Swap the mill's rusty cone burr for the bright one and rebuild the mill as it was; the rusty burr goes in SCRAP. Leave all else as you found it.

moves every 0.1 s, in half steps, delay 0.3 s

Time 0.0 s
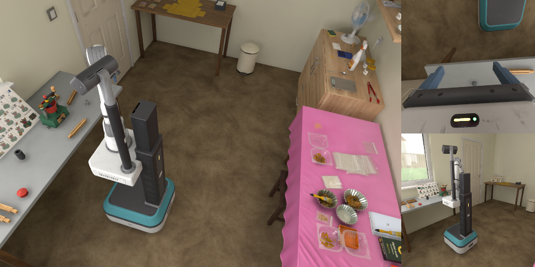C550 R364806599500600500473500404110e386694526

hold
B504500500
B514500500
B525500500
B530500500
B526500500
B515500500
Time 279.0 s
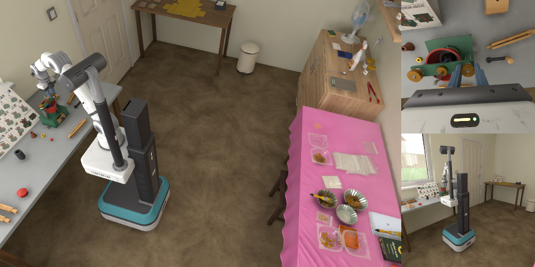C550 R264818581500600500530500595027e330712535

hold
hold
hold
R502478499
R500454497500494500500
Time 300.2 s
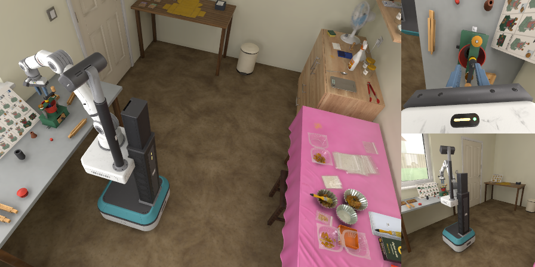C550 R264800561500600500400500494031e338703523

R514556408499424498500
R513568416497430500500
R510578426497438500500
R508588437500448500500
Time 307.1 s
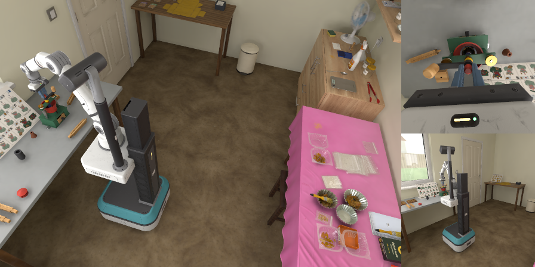C550 R261807567500600500473500404017e333706526

R502518499
R503522500
R501526502
R501526502
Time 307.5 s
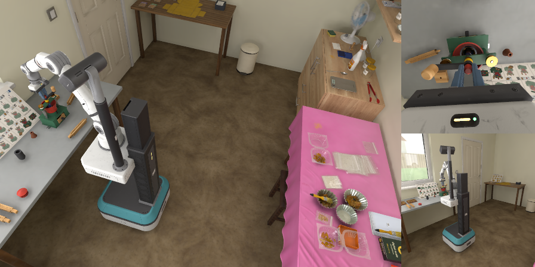C550 R261809567500600501473501404017e332707526

hold
R502526499
hold
R503524500
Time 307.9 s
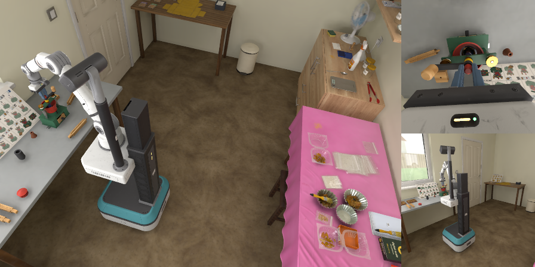C550 R261809567499600501473500404017e332707526

R503514500
R503504500
R500500500
R500496500
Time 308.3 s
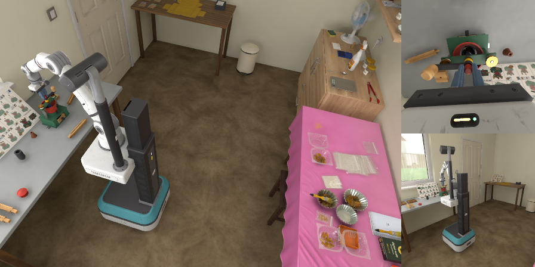C550 R261809567499600501473501404017e332707526

hold
hold
R502498499
R502500499
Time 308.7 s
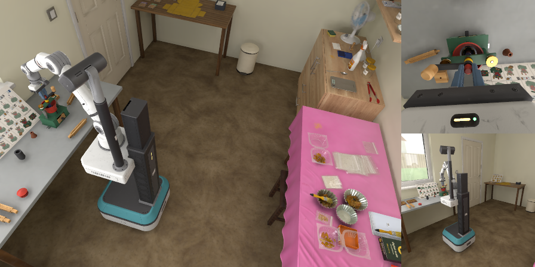C550 R261809567500600500473500404017e333707526

hold
R501502502
hold
hold
R500502500500500500515
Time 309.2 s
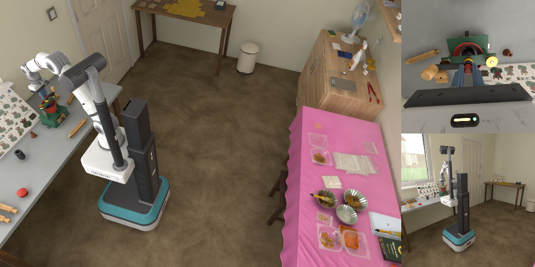C550 R261809567500600500473500404017e333707526

hold
hold
hold
hold
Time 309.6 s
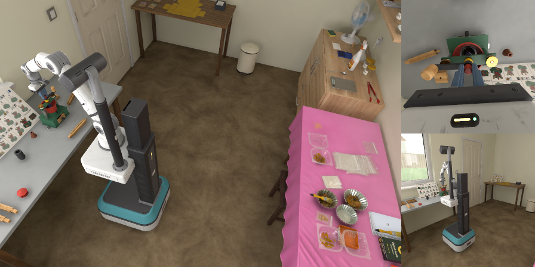C550 R261809567500600500473500404018e332707526

hold
R500478500
R499456496
R487440472
R472444446
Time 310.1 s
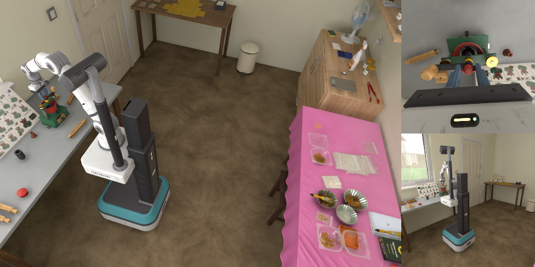C550 R261809567500600500473500404032e332707526

R457468422
R452498411
R449526408
R452544411
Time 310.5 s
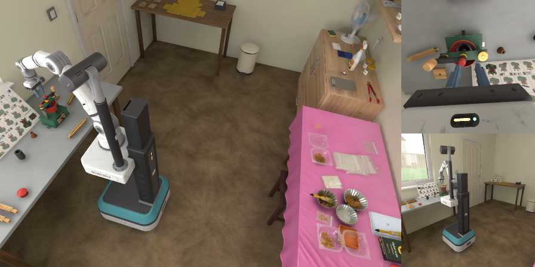C550 R258799561500600500473500404032e335704522

R456562421
R462574429
R468586439
R473594450
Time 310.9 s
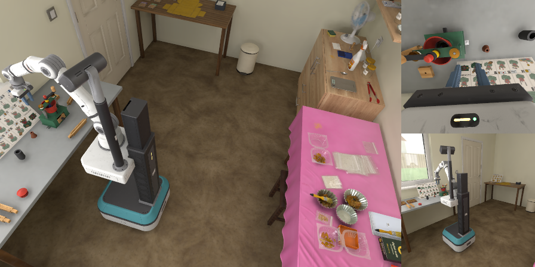C550 R248802542500600501473501404032e329706515

R480600463
R484604472
R490604480
R493598488
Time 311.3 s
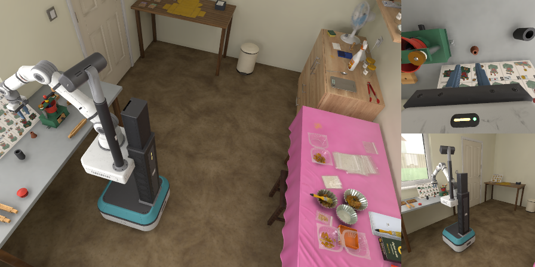C550 R241820529500600500473501404032e318713512

R498574494
R500548497
R500520500
R500506500
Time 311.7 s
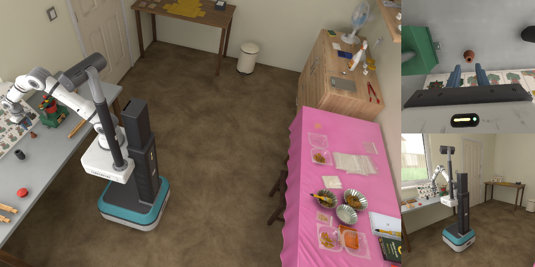C550 R238842524500600500473500404032e308723511

hold
hold
hold
R500512500
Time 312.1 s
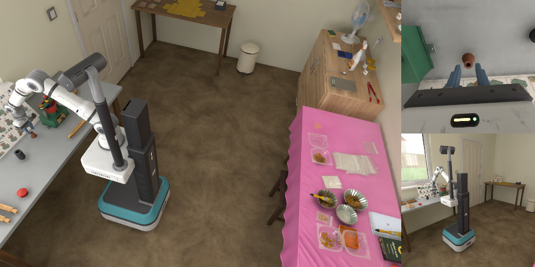C550 R238848524500600500473500404032e306727512

R499526498
R499528498
R500522500
hold
hold
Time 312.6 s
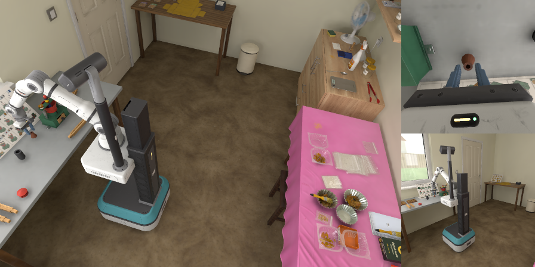C550 R238852524500600500473500404032e304728512

R500500500
R500500500500500500468
hold
hold
hold
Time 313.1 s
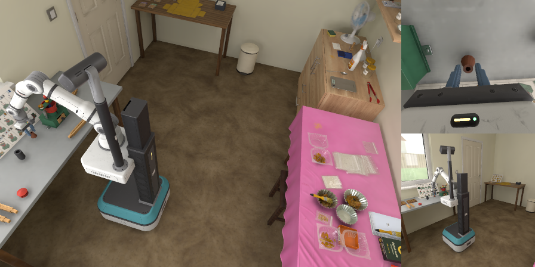C550 R238854524500600500473500404032e303730512

hold
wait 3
R500478500
R502454499
R503422498501498502500
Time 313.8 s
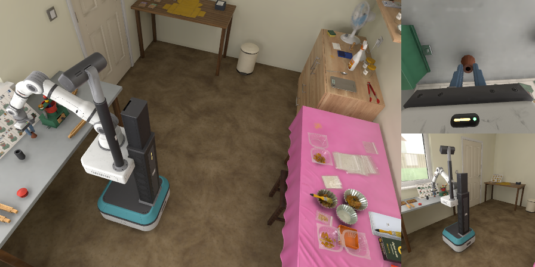C550 R238854524500600500473500404021e303730512

R507400492501498504500
R512386486502496509500
R517386480504494512500
R524388475505492516500
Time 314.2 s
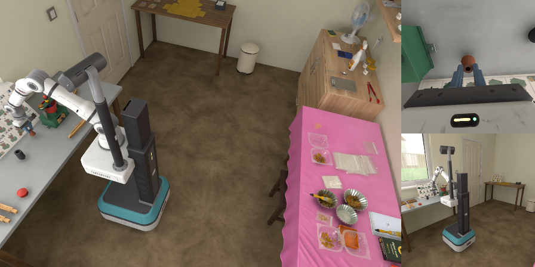C550 R238845524500600500474500404021e307725511

R529392469504492519500
R534396462505490524500
R538400457505488526500
R544404452505486531500
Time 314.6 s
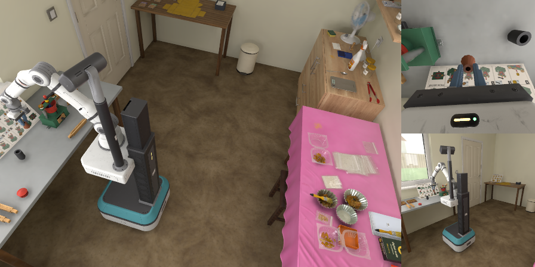C550 R241822520491600502477500403021e322709507

R546408448505484534500
R548414444503484535500
R547422445502484536500
R539440459501486529500
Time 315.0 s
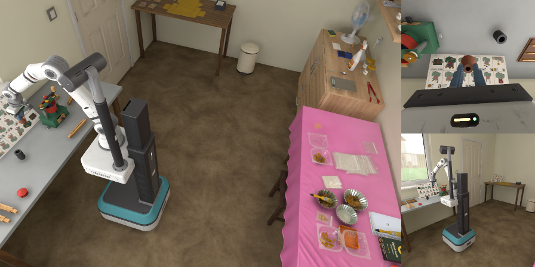C550 R250800511471596504486500401021e345695501

R529460471501490519500
R511482484500496510500
hold
hold
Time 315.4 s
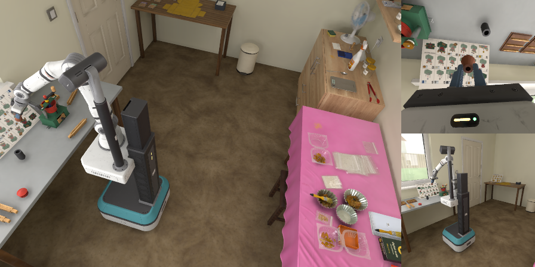C550 R259784500448585502497500400021e371689497

R500500500
hold
B500500502
B500500507
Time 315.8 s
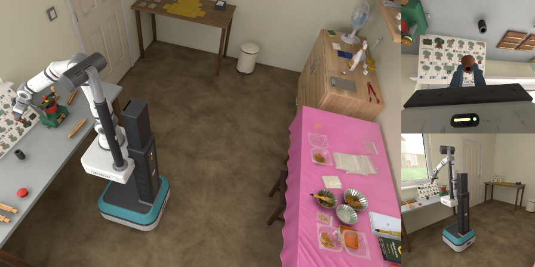C550 R261782498444583501499500400021e375688497

B500500514
B500500522
R502498499 B501500530
B501500537
B501500543
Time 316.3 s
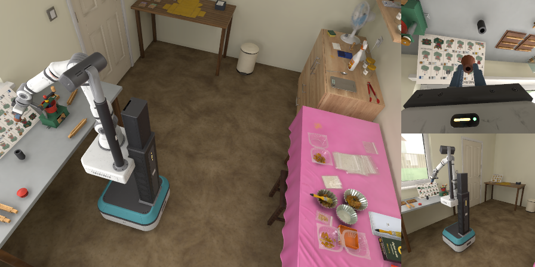C550 R261782497444583500500500400021e375688497

B500501550
R502498499 B500501556
B500501563
B500502569
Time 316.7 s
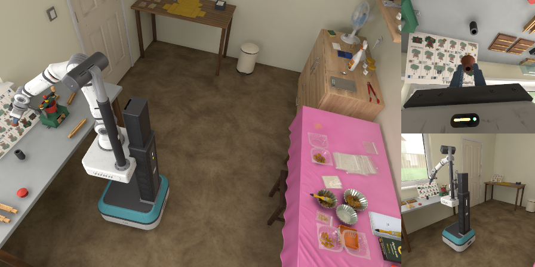C550 R261782487444583496507500400021e375688496

R500500500500498500500 B500502575
B501503582
R500500497 B501503586
B500503591
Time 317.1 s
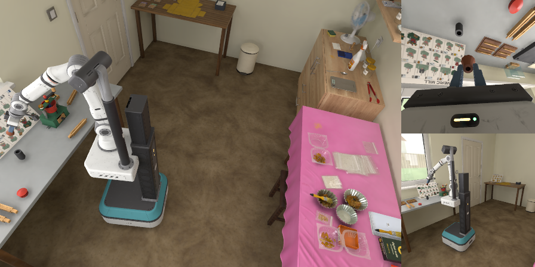C550 R263782470445583489520500402021e375688493

R503496500 B501505597
B502506601
B500504602
B501505607
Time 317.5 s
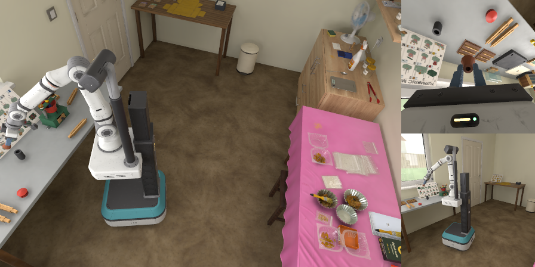C550 R270782446448583479538500408021e375688490

B502508605
B500507607
B499506612
R505494506 B502510611
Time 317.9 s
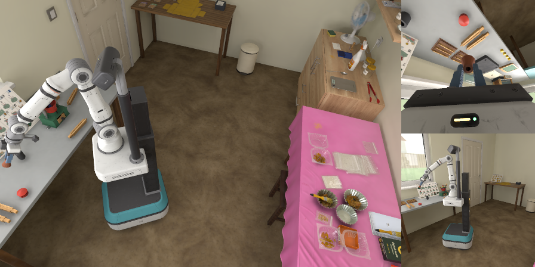C550 R284781418455583467558500419021e376688485

B502510612
B500507612
B503511613
B505514605
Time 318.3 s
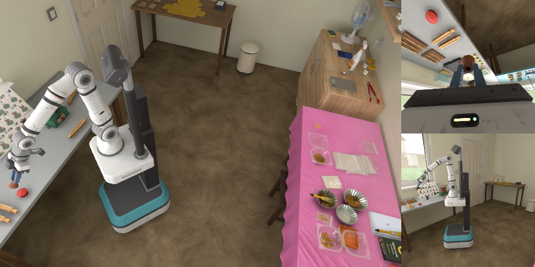C550 R305783391464583458576500436021e379688480

B500507595
B500509603
B501514599
B498510599
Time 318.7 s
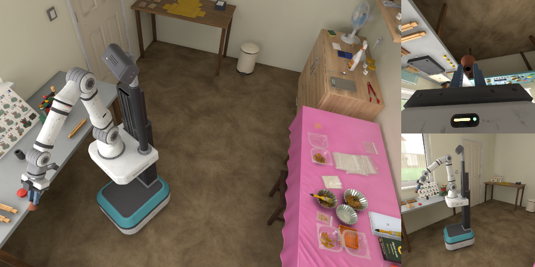C550 R337783369478584450592501460021e382688475

B497510606
B502517597
B500514585
R492500503 B497510583
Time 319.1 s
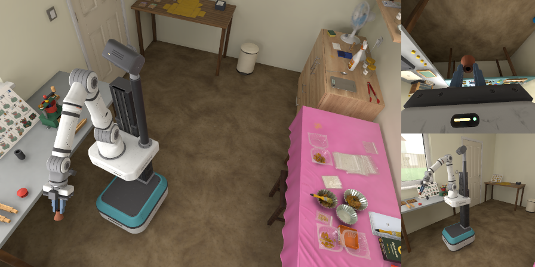C550 R370782361492583445599500485021e386688473

B499514586
R510504490 B498516585
B496512586
B498515588
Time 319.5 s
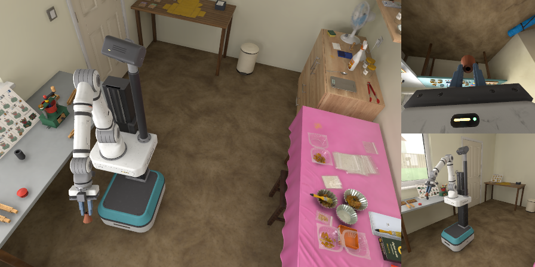C550 R401781357506583444600500509021e391688470

B500518583
B498515580
B501516582
B504520573
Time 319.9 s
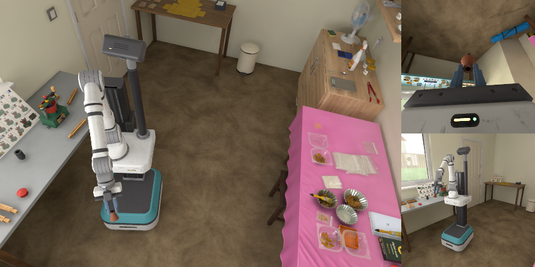C550 R429782360516583447596500528021e396688469

B503517566
B503516563
R494494505 B505519555
B504518546
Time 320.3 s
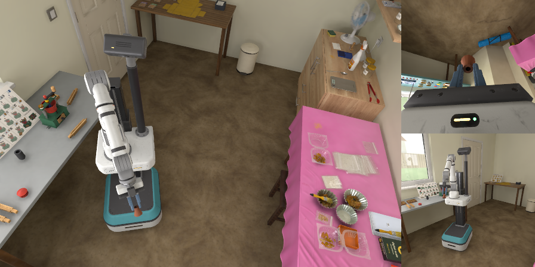C550 R452783368524584451589500545021e400688470

B503517542
R492494503 B504518536
B503519529
B502518524
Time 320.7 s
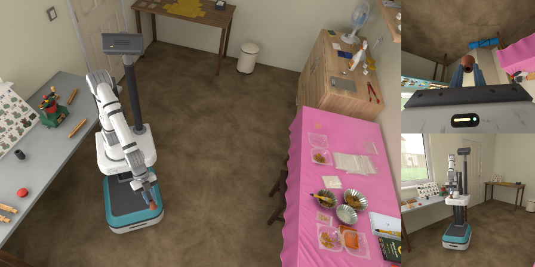C550 R466782376531583454583500556021e402688471

R496496501 B502519518
B503519513
hold
R497498500
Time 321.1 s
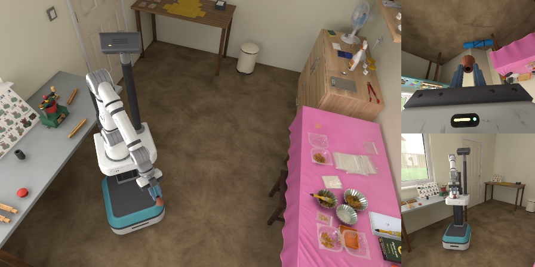C550 R473782381534583456579500561021e404688471

hold
hold
hold
B501500500
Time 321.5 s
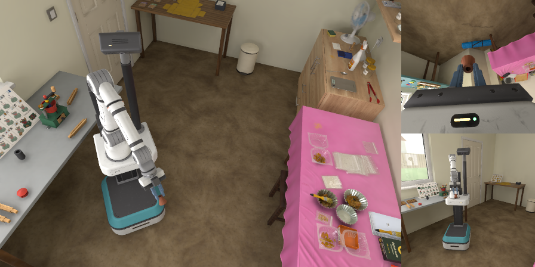C550 R475782381535583457578500563021e405688470

B503500502
B506500504
B510500507
B514500508
B518500510
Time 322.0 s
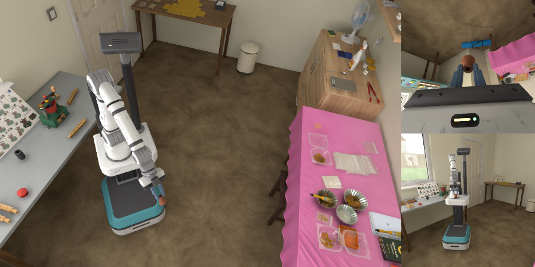C550 R476782381535583457578500563021e405688470

B520500511
B523500513
B526500515
B530500517
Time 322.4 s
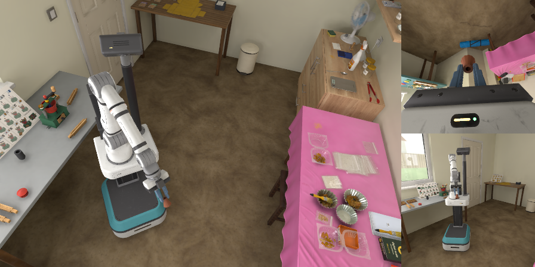C550 R482782378536583458576500565021e408688466

B533500519
B535500522
B537500525
B540501528
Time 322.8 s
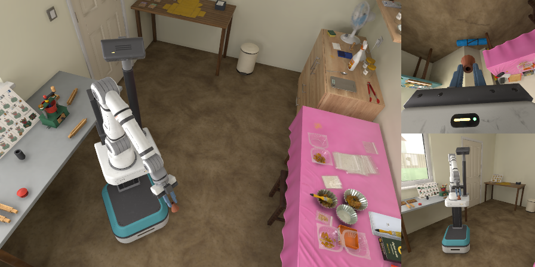C550 R492782372538583460573500569021e413688457

B542501530
R501500502 B545501532
B547501533
B549502535
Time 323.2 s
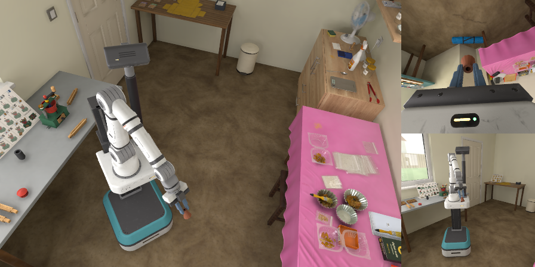C550 R507782364541583462568500574021e422688444

B550502538
B552503538
B554503539
B556504540
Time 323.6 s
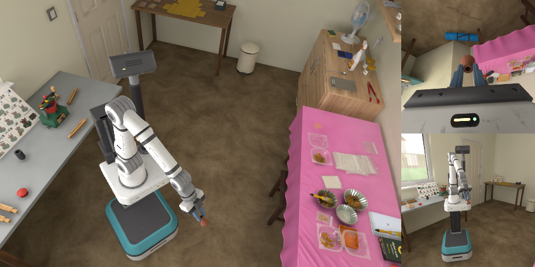C550 R527782357544583466561500579021e435688429

B557504540
B557505539
B558505538
B559505537
